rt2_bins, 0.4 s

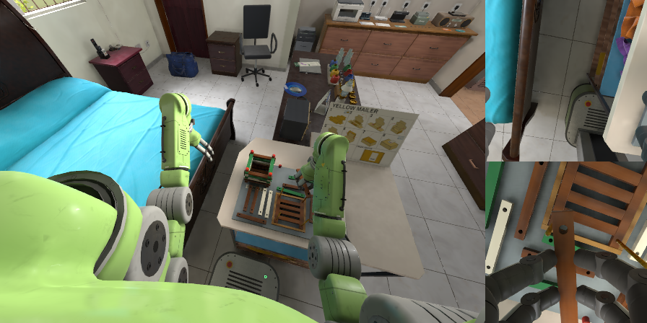R 492 -151 154, 1 0 -100, -38 93 0, 11, tips 18 -14 146, 18 14 146, -18 15 146, -18 -13 146. L 471 347 214, 0 0 -100, 18 -98 0, 126, tips 18 74 147, 18 -74 147, -18 -74 147, -18 74 147. Base. Camera 103 21 784, 56 16 -81, 27 -96 0

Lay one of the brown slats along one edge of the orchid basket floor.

0 104 130 133 128 128 188 255 128 128 128 128 128 128 128 128 128 128 128 128 128 128 128 128 128 128 0 128 128 128 128 128 128 128 128 128 128 128 128 128 128 128
